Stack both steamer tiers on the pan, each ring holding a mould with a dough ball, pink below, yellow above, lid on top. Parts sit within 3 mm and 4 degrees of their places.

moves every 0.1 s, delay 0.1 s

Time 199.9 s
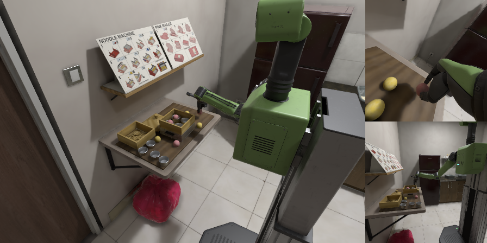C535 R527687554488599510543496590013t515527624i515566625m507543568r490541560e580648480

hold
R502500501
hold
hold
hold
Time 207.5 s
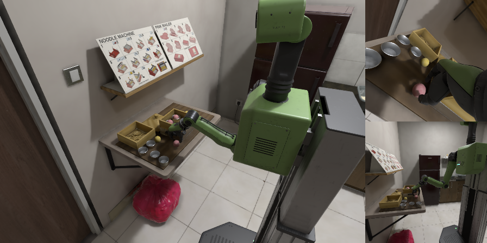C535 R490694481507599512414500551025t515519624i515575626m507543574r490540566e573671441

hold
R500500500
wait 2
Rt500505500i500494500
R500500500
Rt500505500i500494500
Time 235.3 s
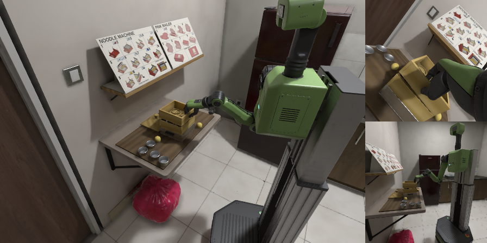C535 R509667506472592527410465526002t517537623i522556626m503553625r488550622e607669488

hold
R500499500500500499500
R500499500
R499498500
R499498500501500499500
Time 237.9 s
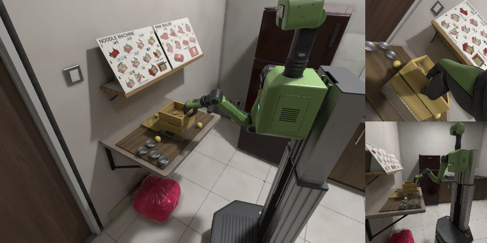C535 R508667506479594527408471526002t516537623i522556626m503553625r488550622e601670487

hold
R500500500
R500501500
R500502500
R500501500
R500500500
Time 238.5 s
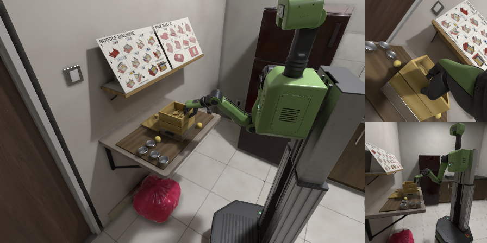C535 R508668506479594527408472526002t516537623i522556626m503553625r488550622e602670487

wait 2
R500500501500500500500t503527488i498481492m501492496r501496498
Rt501509497i499493498m500497499r500498499
Rt500499500i499501500m500501500r500501500
Rt499498500i499502500m500502500r500502500
Rt500498499i500503499m500503499r500503500
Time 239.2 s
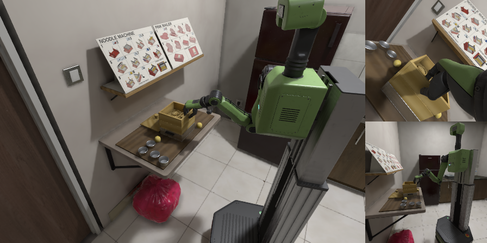C535 R508668506479594527408472526005t517536624i522557626m503553625r488551623e602670487

Rt500497499i500504499m500504499r500504500
Rt499490500i500510499m500512500r501513500
Rt499492501i499509500m501512501r500511499
Rt499495501i499506500
Rr499506499
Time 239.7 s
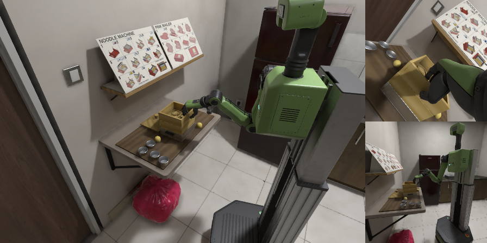C535 R508668506479594527408471526024t516527624i522566625m503565625r488562622e602670487

hold
hold
hold
R500494499
R500487499500501500500
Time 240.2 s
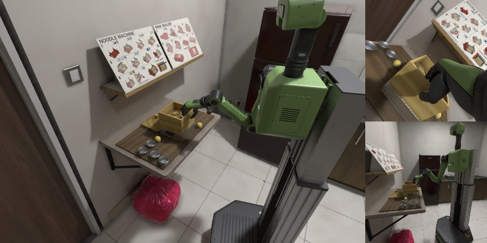C535 R508668506479594527408471526028t516526624i521568625m504568625r487568621e602670487

R500481500501501500500
R500477500
R500479500501501500500
R500485500
R500492500
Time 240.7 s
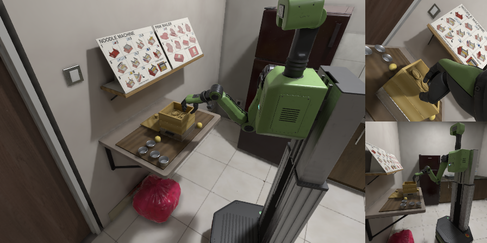C535 R508658506479593529408471527028t516526624i521568625m504568625r487568621e595669489

hold
hold
R500500500
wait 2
Rt499499501i500501501m500499500
Rt499491502i499511503m501491494r500495498
Rt499478502i497524502m501479477r501480485
Rt500469499i495529499m502478462r502474467
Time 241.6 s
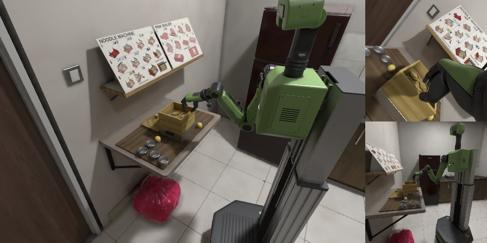C535 R508656506479593529408471527030t515523625i521572627m504565624r487567621e593668489

Rt500471497i498525496m499487461r503479454
Rt501482497i498516496m500495476r502491465
Ri498506498m501500491r500501482
Rm501500495r500499494
Rm501500496r500500496
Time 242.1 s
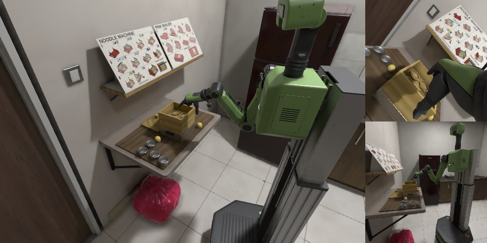C535 R508656506479593529408471527071t515489623i517605624m505543578r490540570e593668489

R497496498t500512501i499492501r500500497
R491489496499499502500t499517501i499489501
R479487491498497502500i500487501
R465490484496495501500t500512500i500487500
R455493480495493500500t500514500i500487500
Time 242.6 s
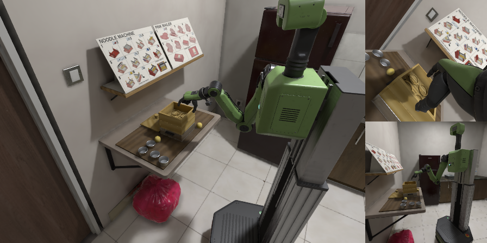C535 R504653504477593527408470526051t515503624i515594625m506543575r490540566e587668487

R451497478495491498500t500515500i500488500
R450499477497490497500t500512500i500488500
R451499478498489497500t500509500i500488500
R452499478499489496500t500508500i500488500
R454499478500489496500t500508500i500488500
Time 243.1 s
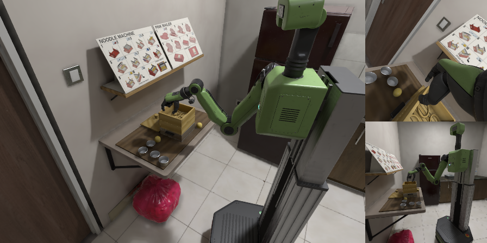C535 R478651492477596517404475512023t515521624i515574625m506543575r490540566e561662472

R457501480501489496500t500508500i500495500
R460503481502489496500t500503500i500496500
R464507483503490495500
R469514486502491495500t501504498i501492498m500500499r500500499
R474523489502493494500t500502500i500499500m500501500r501500500
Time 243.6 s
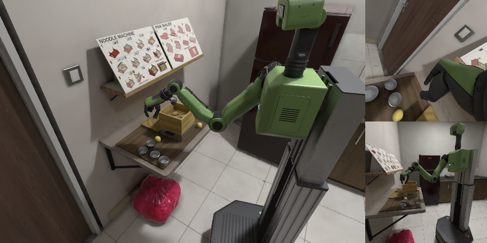C535 R455652482484598515402485491009t515529624i515563626m506543574r490540566e544650466

R480533491501494493500t501504499i501495499m500500499r500500499
R487542494501496492500t501509498i501491497m500500497r500500497
R494550498500498492500t500499500i500502500m500500501r499500500
R498552500499500492500t499497501i499506501m500500501r500500501
R499549500499500493500r500500502
